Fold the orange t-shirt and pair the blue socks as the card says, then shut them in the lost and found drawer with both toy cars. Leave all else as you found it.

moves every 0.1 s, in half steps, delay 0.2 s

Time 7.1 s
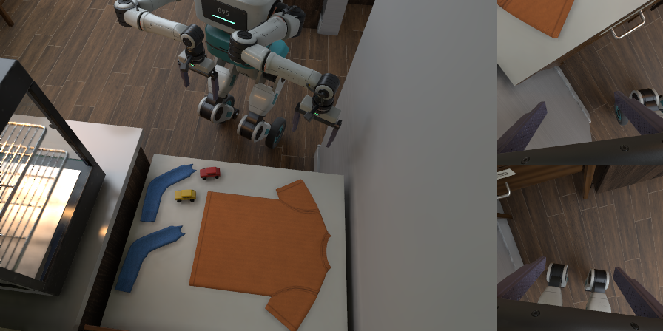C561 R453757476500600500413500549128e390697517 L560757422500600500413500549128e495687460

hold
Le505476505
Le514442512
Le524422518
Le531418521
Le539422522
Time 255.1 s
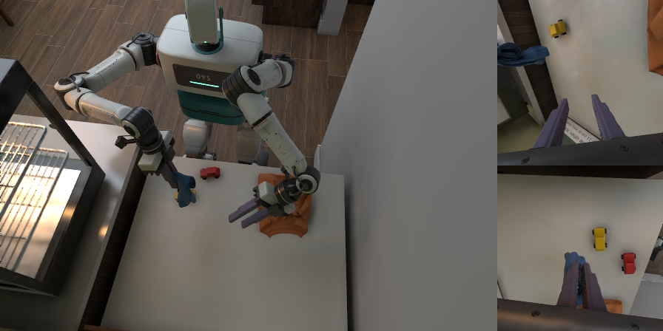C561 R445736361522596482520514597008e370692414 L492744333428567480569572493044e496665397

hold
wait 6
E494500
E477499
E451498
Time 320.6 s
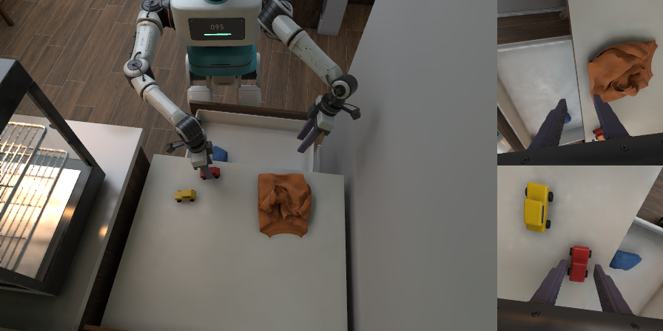C561 R465772393514599502489500599052e408708450 L546744404465593486493483402050e520665468

hold
hold
hold
R500498498500500500496
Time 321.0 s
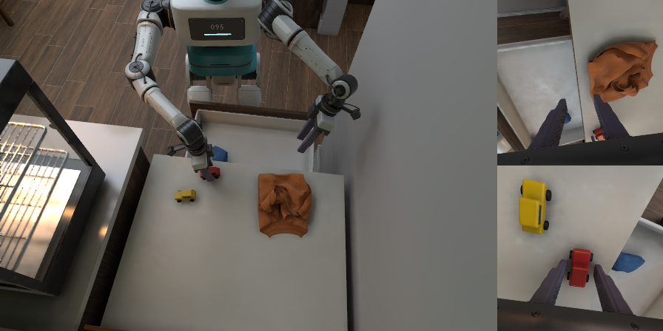C561 R466776393514599502489500599052e409710450 L546744404465593486492483402050e520665468

hold
R500500500
hold
R498500500500500500496
R500500500
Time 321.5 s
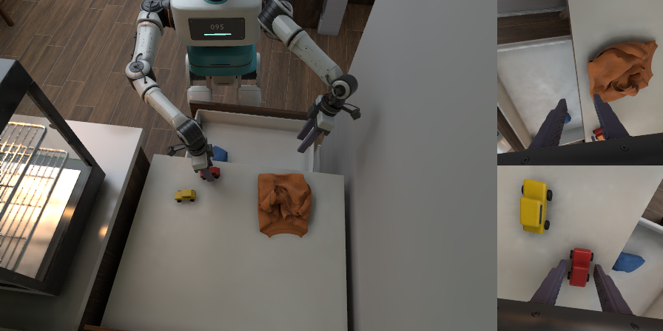C561 R466776393514599502489500599048e409710450 L546744404465593486492483402050e520665468

R500500500500500500496
hold
R500500500500500500496
hold
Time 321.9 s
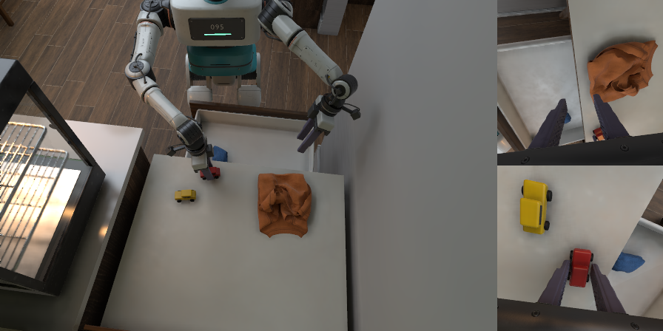C561 R465776393514599502489500599040e409710450 L546744404465593486492483402050e520665468

R500500500500500500496
hold
R500500500500500500496
hold
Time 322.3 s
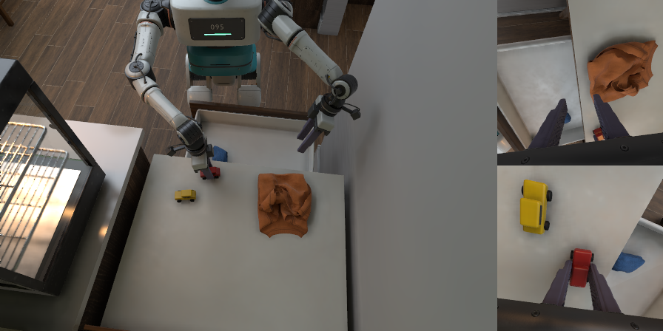C561 R465776393514599502489500599032e409710450 L546744404465593486492483402050e520665468

R500500500500500500496
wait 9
R501476504
R502454511
R502450523500504502500
R501462539500506502500
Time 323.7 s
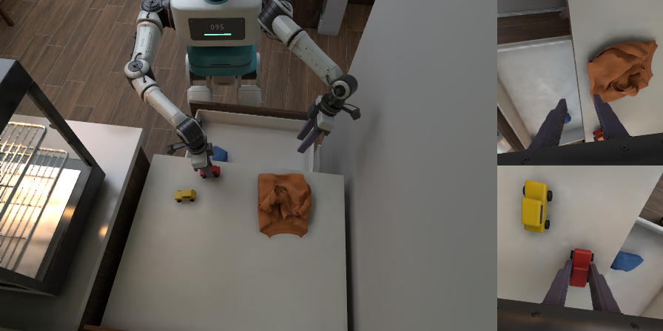C561 R466772393514599502489500599031e408709450 L546744404465593486492483402050e520665468

R494472564500506500500
R490482584502508498500
R490490594502508498500
R490496594502508500500
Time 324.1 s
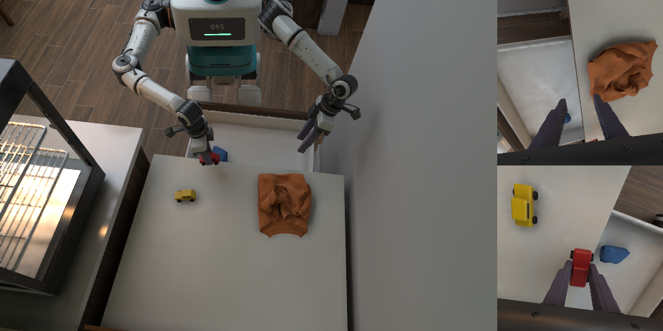C561 R465765404513599500493501600031e400705451 L546744404465593486492483402050e520665468

R491504592502506500500
R491512590504506501500
R491522590504506501500e463504513
R491528588502506500500
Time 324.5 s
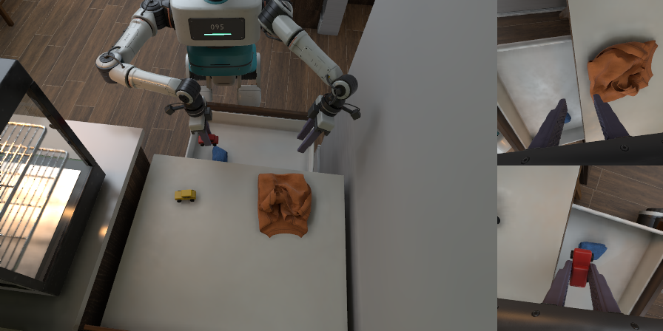C561 R463764424514599499499501600031e386705454 L546744404465593486492483402050e520665468

R493532582502506498500
R491538578502506500500
R493542570502506500500
R494546562
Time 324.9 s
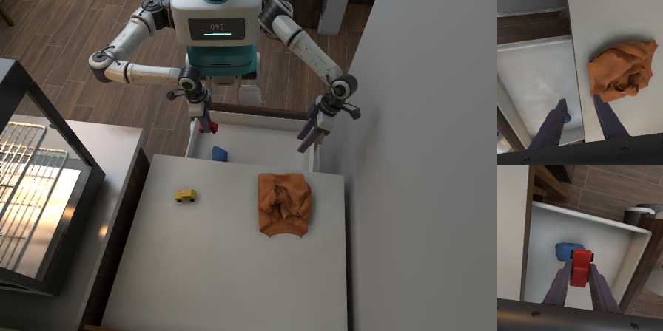C561 R461771443514599499504500600031e378707457 L546744404465593486492483402050e520665468

R495558558502504500500
R496568552500504500500
R498576542500504500500
R498582532
